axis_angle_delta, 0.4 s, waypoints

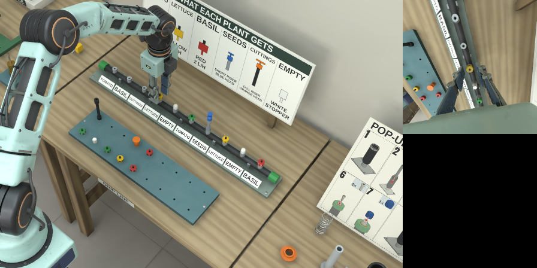R 622 100 77, 0 0 -100, 100 1 0, 34. Base. Camera -144 -575 1290, 49 33 -81, 62 -78 6

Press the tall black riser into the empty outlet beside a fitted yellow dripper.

position: -3.5 2.5 5.0; rotation: -0.30 0.76 -0.58 0.1
base: 0.0 0.0 0.0
